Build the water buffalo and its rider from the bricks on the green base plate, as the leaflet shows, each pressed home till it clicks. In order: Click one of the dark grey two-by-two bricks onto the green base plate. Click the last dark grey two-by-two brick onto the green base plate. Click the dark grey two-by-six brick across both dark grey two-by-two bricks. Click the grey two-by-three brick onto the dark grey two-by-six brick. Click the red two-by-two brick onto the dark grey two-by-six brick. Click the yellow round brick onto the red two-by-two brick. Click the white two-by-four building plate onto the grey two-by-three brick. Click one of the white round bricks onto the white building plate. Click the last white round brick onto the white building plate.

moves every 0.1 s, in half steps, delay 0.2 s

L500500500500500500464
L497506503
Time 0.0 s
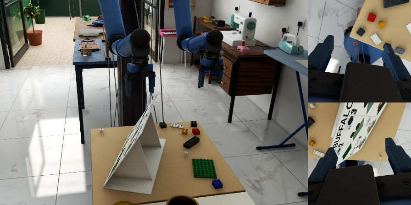C525 R487628552500600500410500456094e457594622 L571640615500600500410500456094e545604687

L495518507500502500500
L487544514500508500500
L478574525500516500500
R499498502 L473592532500522500500
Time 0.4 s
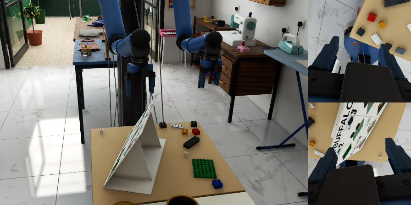C525 R487628552500600500410500456094e457594622 L570643615500600500410500457069e544605688

L471602535500526500500
L471604535500530500500
L469604535498530499500
L473598532498526499500
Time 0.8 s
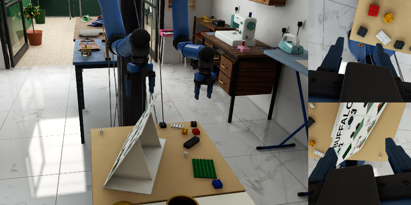C525 R487628552500600500410500456094e457594622 L564664623500600501404500474058e540608697

L477588527500522500500
L482572521500518500500
L486558516499512502500
L492542509499506502500
